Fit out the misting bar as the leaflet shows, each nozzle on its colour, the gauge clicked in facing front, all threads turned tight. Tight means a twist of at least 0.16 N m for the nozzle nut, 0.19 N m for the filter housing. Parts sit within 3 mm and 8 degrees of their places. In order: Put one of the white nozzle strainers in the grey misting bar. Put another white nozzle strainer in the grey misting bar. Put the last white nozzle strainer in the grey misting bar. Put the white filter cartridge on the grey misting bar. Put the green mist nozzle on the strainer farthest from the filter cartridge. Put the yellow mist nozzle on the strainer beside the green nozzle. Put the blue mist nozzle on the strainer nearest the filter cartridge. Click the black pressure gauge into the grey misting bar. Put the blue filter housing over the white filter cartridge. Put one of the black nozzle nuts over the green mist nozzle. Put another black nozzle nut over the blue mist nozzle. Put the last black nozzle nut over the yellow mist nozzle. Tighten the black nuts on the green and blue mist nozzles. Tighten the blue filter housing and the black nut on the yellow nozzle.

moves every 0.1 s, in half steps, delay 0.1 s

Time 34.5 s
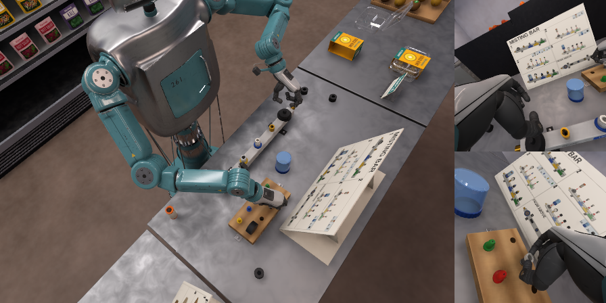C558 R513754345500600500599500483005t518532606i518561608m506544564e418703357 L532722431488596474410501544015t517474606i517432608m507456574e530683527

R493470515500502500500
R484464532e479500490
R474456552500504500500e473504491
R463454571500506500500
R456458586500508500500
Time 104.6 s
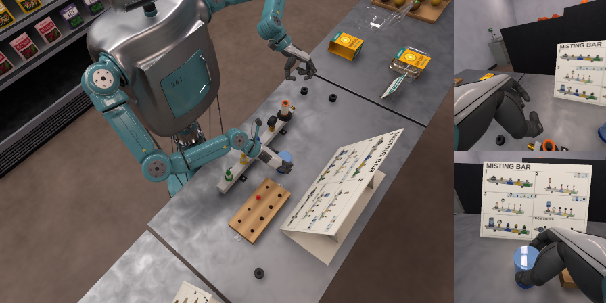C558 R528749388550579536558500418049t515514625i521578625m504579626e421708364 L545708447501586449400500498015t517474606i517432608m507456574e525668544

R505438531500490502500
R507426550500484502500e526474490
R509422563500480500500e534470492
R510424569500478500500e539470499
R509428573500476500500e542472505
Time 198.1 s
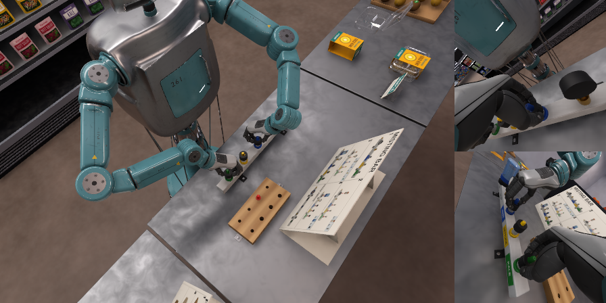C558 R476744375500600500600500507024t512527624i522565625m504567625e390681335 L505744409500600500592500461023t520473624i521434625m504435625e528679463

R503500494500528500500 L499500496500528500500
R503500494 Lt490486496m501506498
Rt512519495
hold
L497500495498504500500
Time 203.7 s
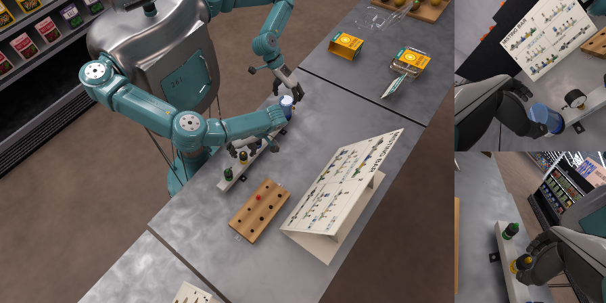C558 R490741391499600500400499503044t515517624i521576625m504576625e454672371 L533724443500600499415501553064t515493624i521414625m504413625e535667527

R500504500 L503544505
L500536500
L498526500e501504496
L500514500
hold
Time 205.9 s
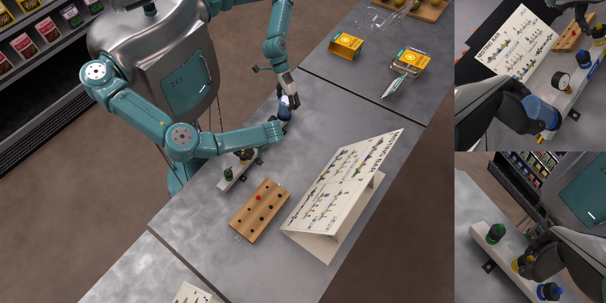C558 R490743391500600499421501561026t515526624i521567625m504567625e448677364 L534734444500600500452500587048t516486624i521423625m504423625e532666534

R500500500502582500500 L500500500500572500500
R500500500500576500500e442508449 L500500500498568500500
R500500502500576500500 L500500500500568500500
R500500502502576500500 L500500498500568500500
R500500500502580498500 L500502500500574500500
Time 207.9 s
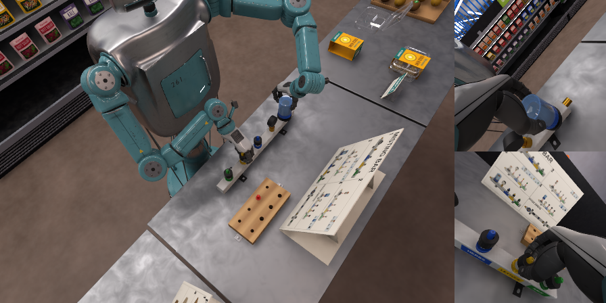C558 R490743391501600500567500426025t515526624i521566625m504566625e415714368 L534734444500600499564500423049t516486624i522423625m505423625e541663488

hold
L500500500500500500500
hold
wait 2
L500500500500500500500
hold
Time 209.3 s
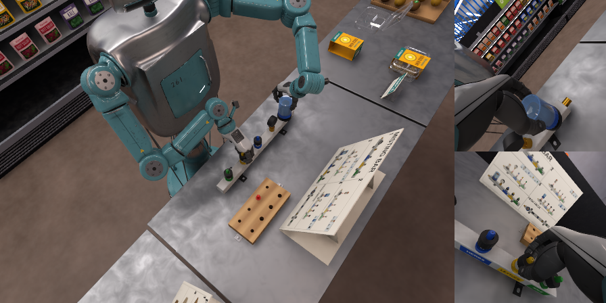C558 R490743391500600500567500425026t514525625i521566625m504566625e416714369 L534734444500600499564500423050t516487625i522422626m505422625e541663488

R500502500500454502500t501498500i500502500m500503500 L498500498502460498500t499502500i500498500m500498500
R500502500500416500500t500497500i500503500m500503500 L498500500500426500500t499503500i500498500m500497500
R498500500502398500500t500496500i500505500m500505500e450452416 L500500500498410500500t500503500i499495500m500495500e504502558
R498498502502392500500t500498500i500504500 L500502500500406500500i499496500
R498500502502392500500 L502500500500404500500
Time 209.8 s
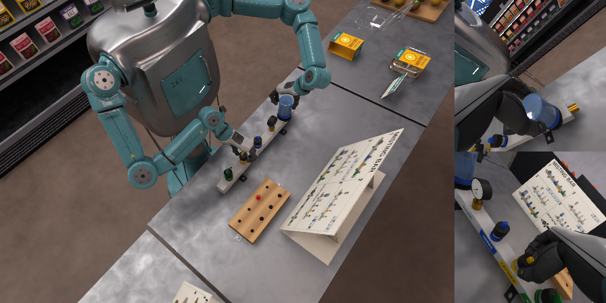C558 R490743391499600499595501468034t515521625i521570625m504570625e409708357 L533734444501600500591499459057t515490625i522418626m504418625e541664495

R500500500502392500500 L500500500498406502500e496498579
R500498500502394500500 L500500500498408500500
R500498498504396501500 L502500500500410500500
R500498498504398501500 L502500500500410502500
R500498500502398498500 L502500500498410500500e478488575
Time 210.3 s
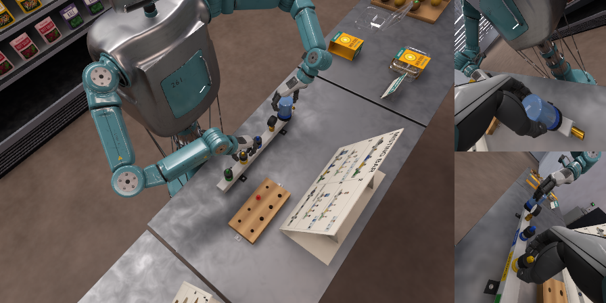C558 R490743391498600499579502561037t515520625i521573626m504573625e409692344 L534734444501600501590499543060t515491625i521415626m504416625e539664515

R500498500502398498500 L500500502498410500500
R500498500502398500500 L500500500498410500500
R500500500502406500500 L500502500500418500500
R502500500500416500500 L500498500498426502500
R500500500500420500500 L498498500498430502500
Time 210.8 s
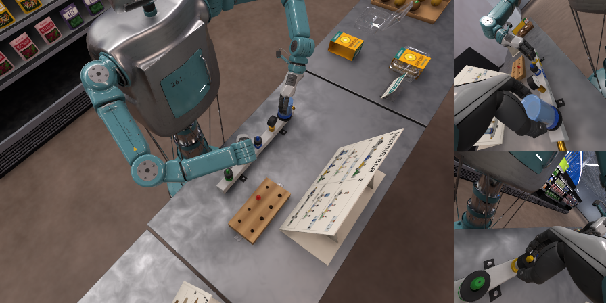C558 R490743391500600500500500600037t515520625i521573626m504573625e426687349 L534734444501600501531499595060t515491625i521415626m504416625e534661532

R500500500500420500500 L498500500500430500500e488512520
R500500500498420500500 L500500498500428500500e489528514
R500500500498416500500 L502500500500424500500e491538506
R500500500500406500500 L504500501498414500500
R502500500500396500500e557464555 L504498499498406498500
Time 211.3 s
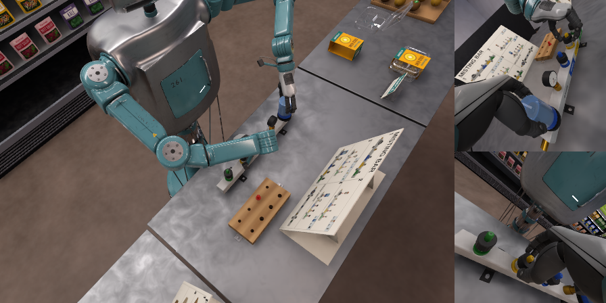C558 R490743391500600500432500573037t515520625i521573626m504573625e443683361 L533734444500600501466499594060t515491625i521415626m504416625e531665536

R502500498500394500500 L504498499498404498500
R500500498500410500500e531474534 L502498498498420500500
R500500500500450500500 L500500500500456500500
R500500500 L500500500500486498500
hold
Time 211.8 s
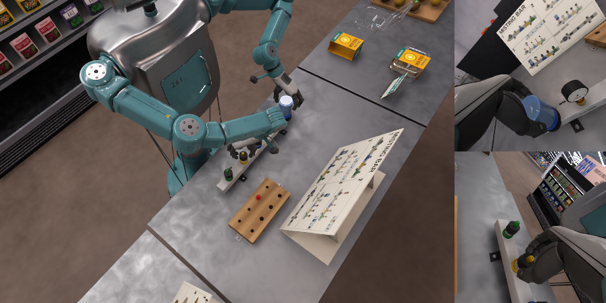C558 R490743391499600500400499503037t515520625i521573626m504573625e453676371 L534734444500600500413500550060t515491625i521415626m504416625e533675526

L498502500500500500500
hold
L500500500
Rt500506500i500495500m500495500 Lt500495500i500502500m500504500
Rt500507500 Li500503500m500505500
Ri500494500m500495500 L502500500500502500500t500495500m500505500
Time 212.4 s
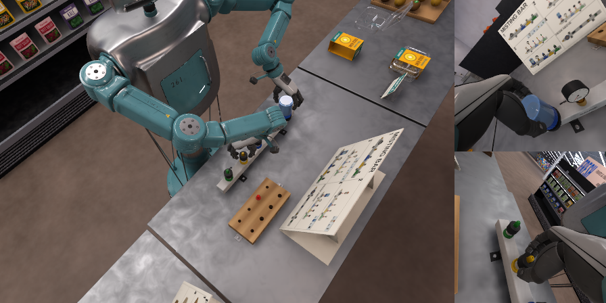C558 R490743391499600500400499502032t515523625i521570626m504570625e453676371 L534734444501600500413501549057t515489625i521416626m504418625e533675526

R500500500500502500500t500501500i500494500m500495500 Lt500496500i500503500m500505500
Ri500499500m500495500 L500500500500502500500t500501500i500504500m500505500
R500500500500502500500m500498500 L502500500502502502500i500505500m500502500
R500500500t501507499i499496499 L502500500502502502500i500506500m499500500
R500500500500502500500t501511498i499493499m500499499 L500500500500502500500i500506500m500499500
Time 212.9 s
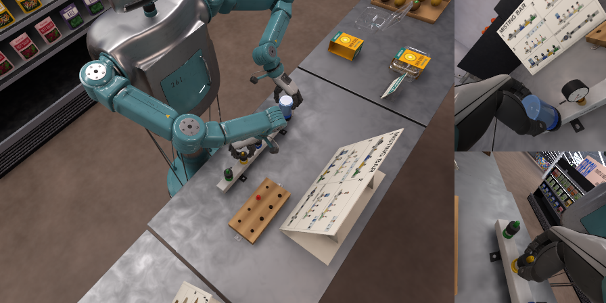C558 R490743391499600500400499504027t515524625i521568626m504566626e453676371 L534734444500600500414500550051t516489625i521422626m504422626e533674526

R500500500500518500500t501510498m500498499 L500500500500516500500t500496499i500502499m500502499
R500500500500558498500 L500500500500552500500t500491499i500504499m500503499
R498500502500592498500i500494498 L500500500500582500500t500488499i500507499m500504499
R498500502500606500500i500493498e457518446 L498500502500594502500i500507499
R500500502500602500500m500497499 L500500502500592502500t499489499i500508499m500505500
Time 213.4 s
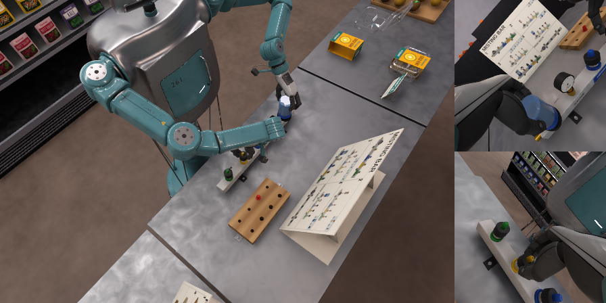C558 R490743391500600500413500549026t514525625i521566626m504566626e449679366 L534734444500600501442499582049t516487624i521423626m504423625e531670533

R500500500500592500500t502511497 L500500500498584500500
R500500500500586500500 L500500500498576500500
R500500500500584500500t502512497i499493498e438512450 L502500500500572500500
R500500500502582500500 L502500500500572500500
R500500500502584500500 L502500500500576500500
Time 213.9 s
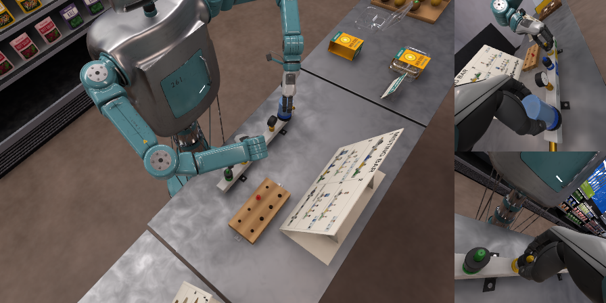C558 R490743391500600499478501598025t514526624i521566626m504566625e434683352 L534734444500600501511499599048t516487624i521423626m504424626e531664536

R502500500500592500500i500492498m501497499 L502500498500584502500
R502500500500600500500 L502500498500590502500e525512441
R502500500500604500500 L500500498500592500500
R500500502500602498500e432534492 L500500498500592500500
R502500502500602498500e435574521 L500500498500594500500
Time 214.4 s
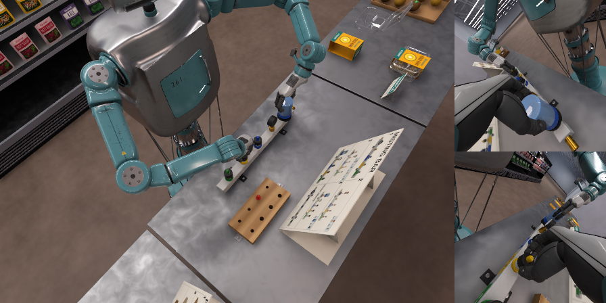C558 R490743391499600499562501579025t514526624i522566626m504566625e415685342 L534734444500600500578500562048t517487624i521423626m504424626e536667524

R502500500502606500500e453582538 L500500498500596500500
R502500498500610500500 L500500498502596500500t497489499m500504499
R502500498500610500500 L500500498502596498500e509498414
R502500498500608500500 L500500498500596498500e506488420
R502500498498608500500 L500500498500596500500
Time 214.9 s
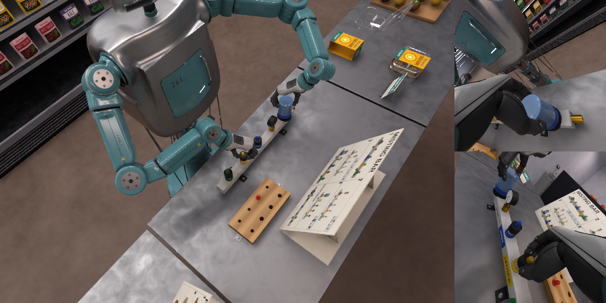C558 R490743392500600500600500493025t514526624i522566626m505566625e405703351 L534734444500600499598500480048t517487624i521423626m504424626e540669503

R502500498498608500500t504512497i499493498m500496498 L500500498502596498500
R502500498498602500500 L500500498502590498500
R500500500498566502500 L501500496502558498500e498492467
Lt496489499
R500500500500504502500 L499500496500504500500
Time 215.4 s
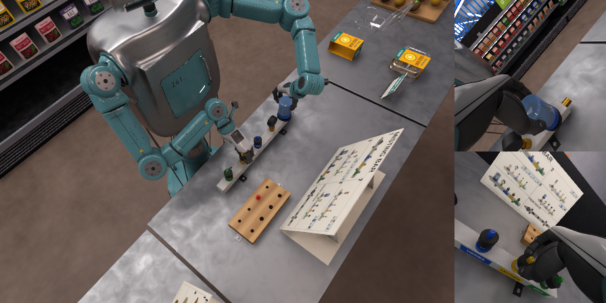C558 R490743391500600500566499425025t515525624i521566625m504566625e414715370 L534734444500600500563500422048t517487624i521423626m504423626e540667489

hold
hold
L500500500
hold
hold
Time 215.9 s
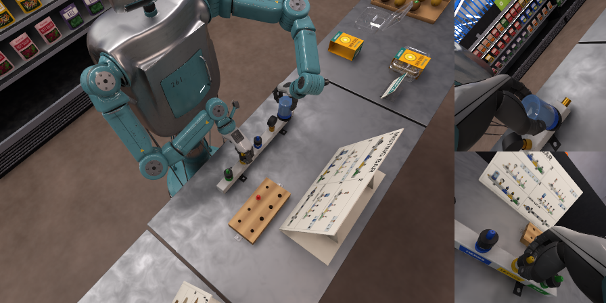C558 R490743391500600500566500425025t515525624i521566625m504566625e415716371 L534734445499600500563500422049t515487624i521423626m504423626e540667489

L498500498
L500500500500500500500
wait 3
Rt502511498m500497499 Lt499490499
Rt501505499i500497499m500499500 L499500496500500498500t500495500i500504500m500502500
R502498500500498500500t500499500i500501500m500501500 L497500493t500501500i500499500m500499500
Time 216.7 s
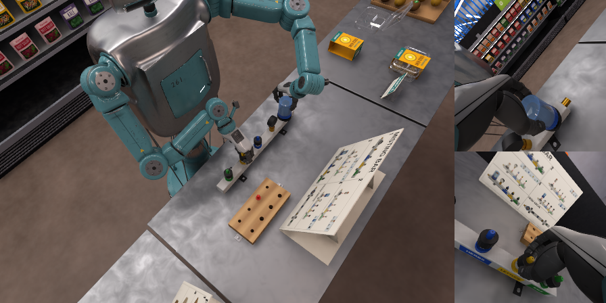C558 R490743391500600500566500425025t515525624i521566625m504566625e415716371 L534734445499600500563500422049t515487624i521423626m504423626e540667489

L497498493500498498500
R502498500500492500500t500499500i500501500m500502500 L497500495500490498500t499502500i500499500m500499500
R500500500500456500500t500498500i500502500m500502500 L498500498498460498500t499502500i500499500m500498500
R500500500500416500500t500497500i500504500m500503500 L500500498498426500500t500504500i500498500m500497500
R498500500502396500500t500496500i500504500m500504500 L500500498500408502500i499494500m500494500e503504553
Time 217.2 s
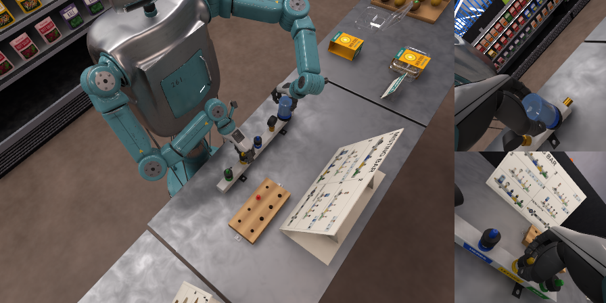C558 R491743392500600500576500435030t515523624i522568626m504568625e413714368 L534734444501600500572499431053t515489625i522420626m504421626e540668490

R498500500502392500500t500498500i500504500 L500500500500404502500t500501500
R498500500502392500500 L502500500500406500500i500497500
R498500502502392500500t500501500m500501500 L500500500500406500500
R498500500502394500500m500501500 L500500500498408500500i500501500e492490580
R498498498502396500500 L500500502498408500500
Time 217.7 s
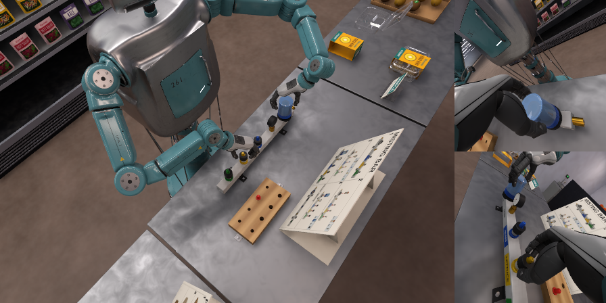C558 R490743392499600499596501526037t515520624i522573626m504572625e405701349 L534734443501600500599499510061t515491624i521415626m504415626e540669507

R500498498502398500500 L502500500498410502500
R500498498502398500500 L502500500498410502500
R500500500502396500500 L500500502500408500500
R500500500502394500500 L500500502500408500500
R500500502502402500500 L500500500498414500500
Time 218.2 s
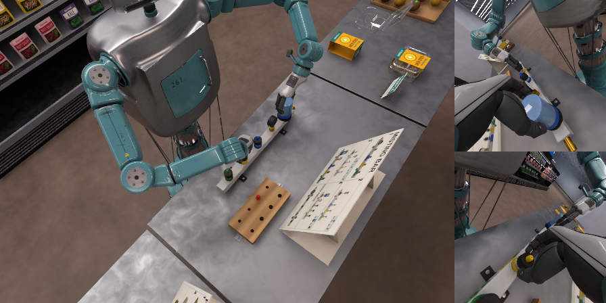C558 R490743391499600499535501594037t515521624i522573626m504573625e418691346 L534734444501600501558499582060t515491624i521415626m504415626e535666527

R500498500502412500500 L500500500498422502500
R500500500500418500500 L498500500498428502500
R500500500500418498500 L498500500500428502500e487514518
R500500500500416498500 L500500498500424500500e488530512
R502500498498410500500 L502500498498418500500
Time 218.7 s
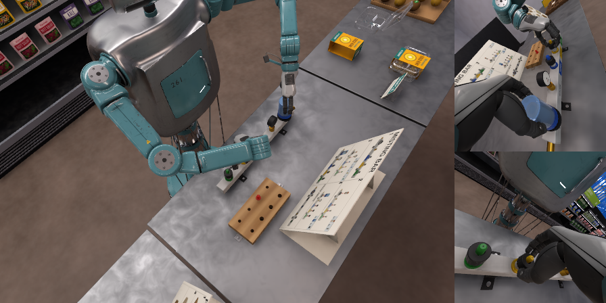C558 R490743391500600501454499589037t515521624i522573626m504573625e437686357 L534734444500600501490499599060t515491624i521415626m504415626e531665537

R502500498498400500500e564460554 L504498499498410500500
R502500500500394500500 L504498499498406498500
R500500498500394500500e541470544 L502498498498404498500
R500500500500422500500 L502500500498428500500
R500500500500464500500 L502500500500466500500
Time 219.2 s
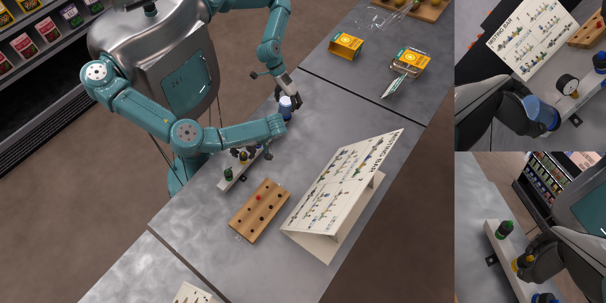C558 R490743391499600500402499518037t515521624i522573626m504573625e452678370 L534734444500600500421500561060t515491624i521415626m504415626e531676530

L500500500
hold
Rt500501500i499499500 Li500498500m500501500
Rt500505500i499494500m500495500 Lt500495500i500503500m500506500
Rt500505500i500494500
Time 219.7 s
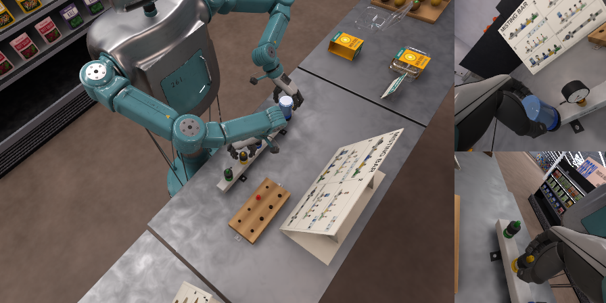C558 R490743391499600500400499502037t515521624i521573626m504573625e453677371 L534734444500600500412501548061t515491624i521415626m504416626e532678527

R500502500498502500500t500505500i500494500m500495500 L502500500500502500500m500506500
Rt500505500i500499500m500495500 Lt500501500i500504500m500506500
R500500500500502498500t500499500m500495500 L502500500500502500500i500504500m500506500
Rt500501500i500497500m499500500 Li500505499m500501499
R500502500500502500500t501506499i500494499m500500499 L500502502502502500500i500506500
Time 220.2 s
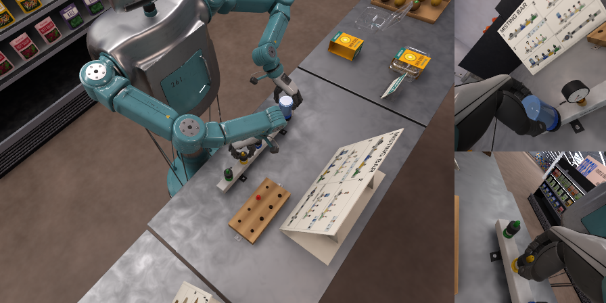C558 R490743391500600500400500503027t515525625i521568626m504566626e453677371 L534734444500600500413501549052t515489625i521420626m504423626e532678527

R500502500500504500500t501510498i500492498m500498499 Li500506500
R500502500500530500500t501509498i500494498 L500502502500526500500t500497500i500502500m500503500
R500502500500570500500t501508498 L498502500500564500500t500493500i500504499m500504500
R500500502500596500500 L498502502500586500500t501489499i500506499m500505499
R500502502500602500500t501508498i499493498e453518445 L498502502500592500500t500489499i500507499
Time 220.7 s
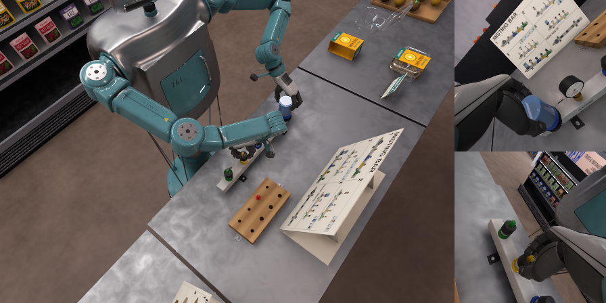C558 R490743391500600500404500528025t514527624i522567625m504566625e451679369 L534734444501600500426500567050t515489625i521423626m504424626e531675532

R500500500500598498500t501508498i499494499 L498502502502588502500t500489499i500508499m500505499
R500500500500590500500 L498502500500580502500e503470507
R500500502502584500500t501510498i499493498 L500502500500574502500
R500500502502582500500t501507498i499494498 L500500502500574500500
R500500500500584498500 L500500500500576500500
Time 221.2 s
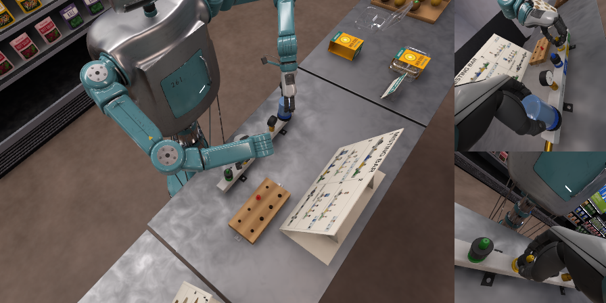C558 R490743391500600499460501592025t515526624i521567626m504566625e436684355 L534734444500600500493500600048t516488625i521424625m504425625e530666537

R502502500500588500500e427510454 L500502500500580500500
R502502500500598500500t501508499 L500502500500588500500
R502500500500604500500 L500500500500594500500
R502500500502604498500e426520481 L500500500500594500500
R502500502502600498500t501511498i500492499m500498499e432550506 L500502500502592500500
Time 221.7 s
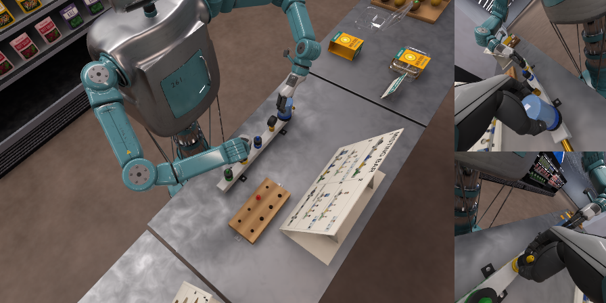C558 R490743391500600498543502590025t515526624i521567625m504566625e417687343 L534734444500600500564500577048t516488625i521424626m504425625e535669527

R502502500502602498500 L500502500502592498500t498489499
R502502498502604500500t502511497e464560530 L500500500502592498500
R502502498500604500500i499493498 L502500500500594498500
R504502499500606500500t503511497m501497499 L502502498500596498500e510492419
R504502499500608498500 L500502498502596498500
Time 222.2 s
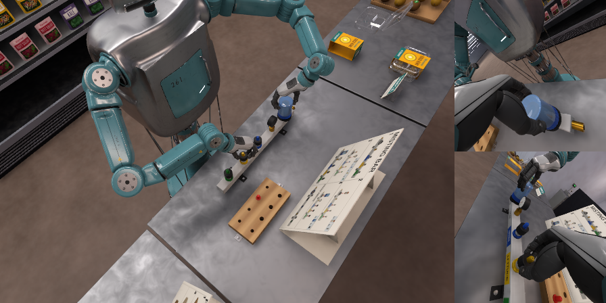C558 R490743392500600500598500519024t514526624i522566626m504566625e405701349 L534735444500600499600500503048t516488625i521424626m504425625e539672507

R502502498498610500500 L502500498502596498500t497489499m501505499
R502500498498610500500 L502500498502596498500e499490439
R502500498498596500500 L502500498500584498500
R500500500498554502500 L501500496500550498500e499486471
R500500500500518502500 L501500496500518498500
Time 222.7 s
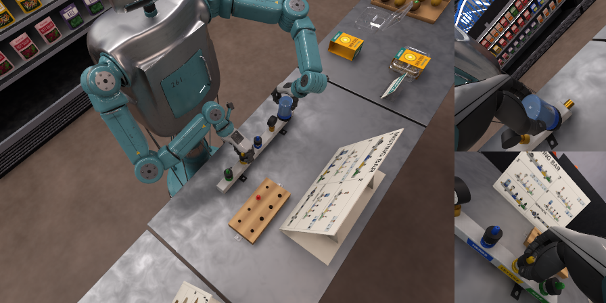C558 R490743391501600500572499430025t514526624i521566625m504565625e413715369 L534735445500600500569500428048t516487625i522424626m504425626e540669490

Rt503511498i499494498m500498499
Rt503508499i499495499m500499500
L500500500500500500500
Rm500499499
Rt502508498m500498499
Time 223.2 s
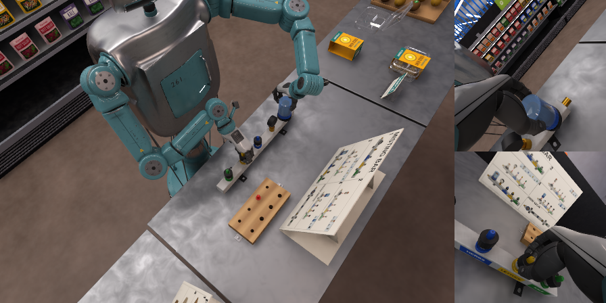C558 R490743391500600500566500425025t515526625i521566626m504566625e415716371 L534735445499600500563500422048t516487625i522424626m505425626e540668489

hold
L500500500500500500500
hold
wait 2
Rt501507499i500495499m500499500 L501500496500500498500t498491499i499507499m500505499
R502500498t500503500i500498500 L499500494t499496500i500503500m500502500
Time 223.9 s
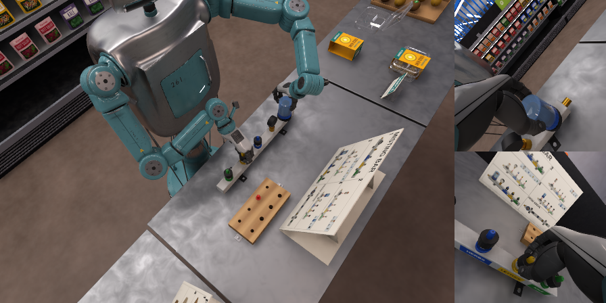C558 R490743391500600500566500425025t515526624i521566626m504566625e415716371 L534735445499600500563500423048t515488625i522424626m505425626e540668489

R502500498500498502500t500499500i500501500m500501500 L499500494498500498500t500501500i500499500m500499500
R502500498500490502500 L501500494498492498500i500499500m500499500
R500502500500454500500t501499500i500502500m500502500 L501500496498460498500t500502500i500499500m500499500
R500502500500416500500t501498500i500503500m500503500 L501502496498424500500t500503500i500499500m500498500
R498500500500398500500t500496500i500505500m500505500e452454414 L501500496498408500500t500505500i500496500m500496500e503504553
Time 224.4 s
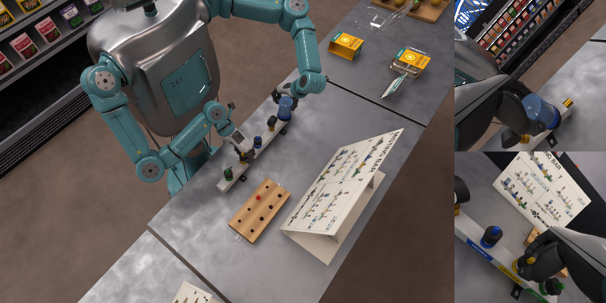C558 R491743391500600500582500442029t515523625i521568626m504567625e413714368 L534735444501600500577499437053t515489625i522420626m505422626e540669490

R498500500500392500500i500505500 L500500498500406500500t500503499i499494499m500493499
R498500500502392500500m500503500 L500500500498406502500t500500499m500495499
R498498500502392500500t500500499 L500500502498406502500t500499500i499498500e494496578
R498498502502394500500i500500499 L502500500498406502500
R500498500502396500500t500501500 L500500500500408502500i500501500
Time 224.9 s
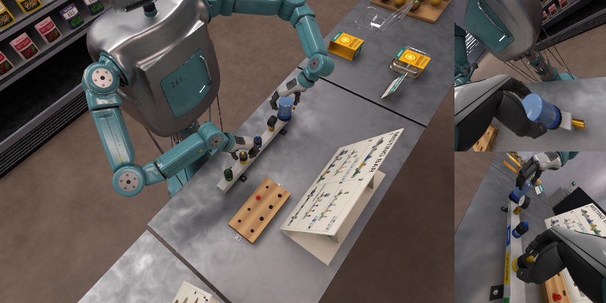C558 R490743391499600498593501536038t515520624i521573626m504572625e405700348 L534735443501600500598499519061t515491624i521414625m504415625e540669508

R500500498502398500500 L500500500500410500500
R500498498502398500500 L502500500498410500500
R500498500502396502500 L502500502498408500500
R500500502502394502500 L500500502498408502500e479478561
R500500502502400500500 L500502500498414502500
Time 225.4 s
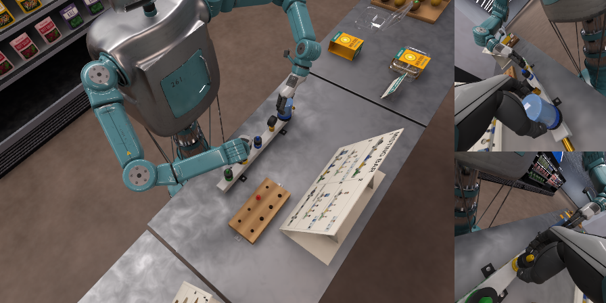C558 R490743391499600499526501597037t515521624i521573625m504573625e418689346 L534735444502600501551499586061t515491624i521416625m504415625e535667528

R500498500502410500500 L500500498498422500500
R500498498500416500500 L498498500498426500500
R500500500498416500500 L498500500498426502500e482524521
R502500500498414500500 L500500500498424502500
R502502500500408500500 L502500500500416500500
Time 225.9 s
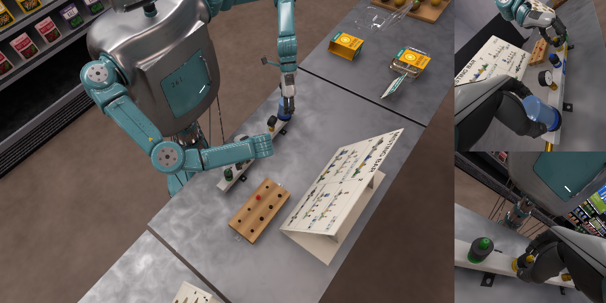C558 R490743391500600500446500584037t515521624i521573625m504573625e438685357 L534735444501600500482500598061t515491624i521416625m504415625e530666537

R500502500500400500500e559468555 L504498499498408500500e502542480
R500500498500396500500 L504498499498404500500
R500500498498396500500e539470542 L502500500498406500500
R502500500500424500500 L502500498498432498500
R500500500500466500500 L500500500500470498500
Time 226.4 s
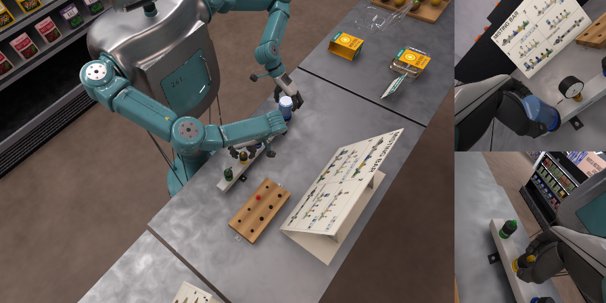C558 R490743391500600499400500509037t515521624i521573625m504573625e452678370 L534735444500600499416501554061t515491624i521416625m504415625e530678530

L500500500
R500500500
Rt500501500m500499500 Lt500499500i500502500m500501500
Rt500505500i500496500m500495500 Lt500495500i500505500m500505500
R500500500500502500500 Li500505500
Rt500505500m500495500 Lt500495500i500505500m500505500
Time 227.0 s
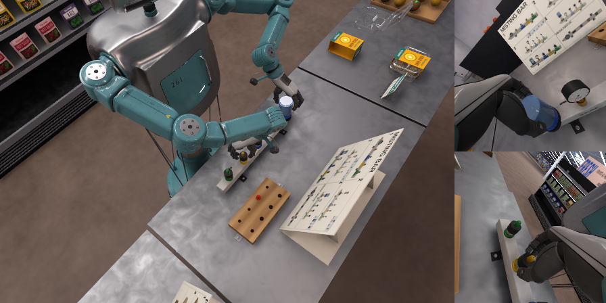C558 R490743391500600499400500502032t515523624i521571625m504570625e453677371 L534735444501600500413501549055t515489624i521419625m505418625e531680527

R500500502500502500500t500504500i500496500m500495500 L502500500502502502500t500501500i500505500m500505500
Rt500499500m500495500 L502500502i500505500m500505500
R500502500502504500500i500496501m500501500 L502500502500504500500i500499500m500505500
R500502500500534500500t500505499i500499500m500499499 L500502502500530500500t500498500i500501500m499500500
R500500502500574500500t500510498i500498499m500498499 L498502502502566500500t500493500i500503500m500501500
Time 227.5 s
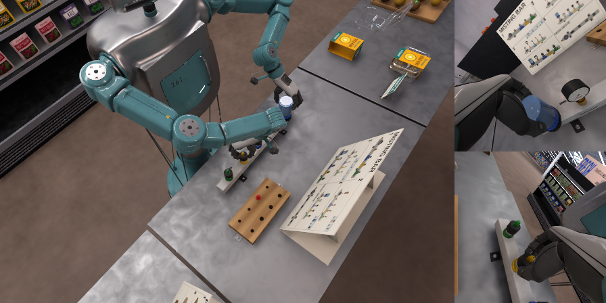C558 R490743391500600500400500507028t515524625i521567626m504567626e453677371 L534735444500600500415500552052t515490625i521422625m504424625e531680528

R500500502500598500500t501513497i499495498m500495498 L498500500500586502500t500490499i500506499m500502499
R500500500500602500500t501508498i499496498m500497499e453516445 L498500500500592502500t500489499i500507499m500504499
R498500500500598500500 L498500500500588500500t500489499i500508499m500505499
R500500502500592500500i500496499 L500500500500580500500e505470505
R500498502500586500500t501507499 L500500500500576500500
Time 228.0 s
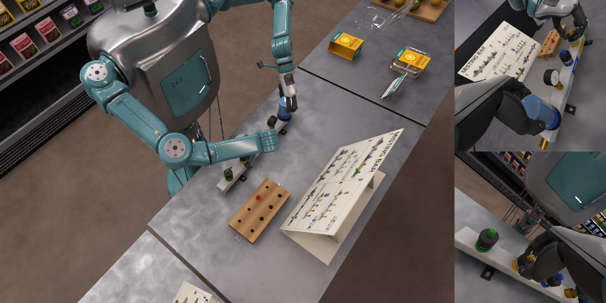C558 R490744391500600499441500581025t515526624i521568625m504566625e443682360 L534735444500600501475499597049t516487624i521423625m504424625e529670537

R500498502502584498500 L500500500500576500500
R500500502502586498500e427514452 L500500500500578502500
R500500500500592500500 L500500500500582502500
R500500500500600500500 L500500500500590500500
R502500500500604500500 L498500500500594500500
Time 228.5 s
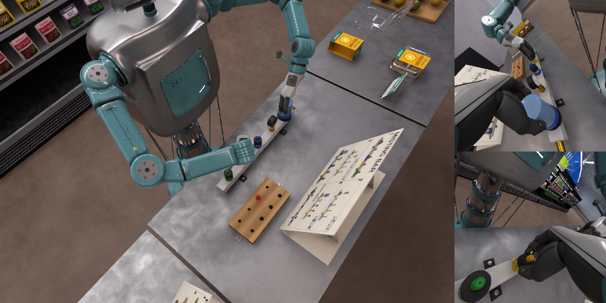C558 R490744391500600499519501598025t515526624i521567625m504565625e424686347 L534735444500600500545500589048t517487625i522423625m504424625e532668532

R502500502502602500500t502509498e432522482 L500500500500594500500
R501500504502602498500t502510498i499495499e433556508 L500500500500594500500t497489499i499508499
R502500502502606498500t502511497e444572529 L500500500502596500500
R502500500502608500500 L500500500502596498500
R504500501500608500500 L500500500502596498500e513498415
